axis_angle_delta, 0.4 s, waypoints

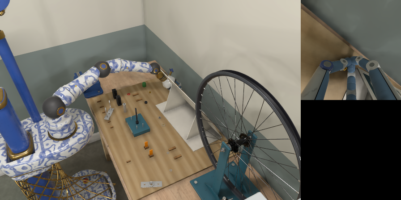R 824 60 28, 58 -22 -78, 7 -95 31, 0, tips 0 -6 144, 7 2 146, -4 4 145. Base. Camera 127 -1099 1140, 29 69 -66, 90 -42 -4

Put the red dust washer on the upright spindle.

position: -0.4 0.1 0.0; gripper: 1.4; thumb: 0.0 0.6 -0.5; index: -1.2 -0.5 -1.1; middle: 1.0 -0.6 -0.9
base: 0.0 0.0 0.0
